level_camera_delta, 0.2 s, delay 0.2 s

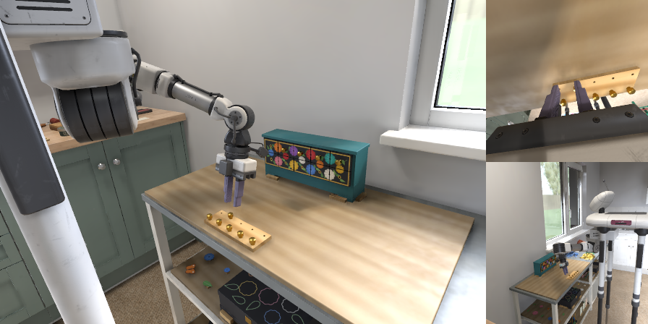R -58 365 658, -17 97 -16, 70 1 -72, 28. Base. Camera 427, -3 36 93, 100 8 0

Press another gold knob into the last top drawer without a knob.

R496497472491500509500 B500500500
